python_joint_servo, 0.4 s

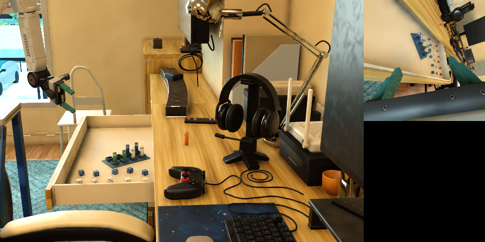R joints 42 42 133 -90 70 -80, 388 -454 181, -60 -72 -35, -42 -9 90, 92. Camera -1417 -784 651, 95 -8 -30, -8 -100 0
arm.servo_j([0.729, 0.729, 2.324, -1.567, 1.220, -1.405])
arm.gripper.move(0.092)

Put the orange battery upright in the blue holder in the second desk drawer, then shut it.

arm.servo_j([0.955, 0.655, 2.250, -1.548, 1.059, -1.418])
